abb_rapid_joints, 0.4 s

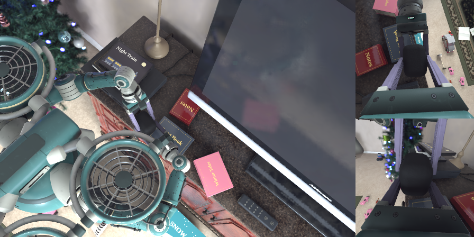R joints 33 60 -34 96 135 -61 105, 363 -120 76, 17 95 -26, 98 -18 0, 60. L joints 83 -10 -50 57 79 -96 143, 361 -127 117, -9 -49 -86, -98 18 0, 60. Torso joints 556. Camera 65 -383 1254, 32 14 -94, 64 -76 10
T_ROB_R: MoveAbsJ [33.0,59.8,-34.3,96.4,134.6,-60.5,104.8], vmax, fine, tool0;
T_ROB_R: g_MoveTo 59.9;
T_ROB_L: MoveAbsJ [83.3,-9.7,-49.8,57.4,79.4,-96.3,142.5], vmax, fine, tool0;
T_ROB_L: g_MoveTo 59.8;
Set_torso [556.1];

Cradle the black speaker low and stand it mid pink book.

T_ROB_R: MoveAbsJ [33.0,59.8,-34.3,96.4,134.6,-60.6,104.8], vmax, fine, tool0;
T_ROB_R: g_MoveTo 48.0;
T_ROB_L: MoveAbsJ [83.5,-9.9,-49.8,56.7,79.4,-96.2,142.2], vmax, fine, tool0;
T_ROB_L: g_MoveTo 79.8;
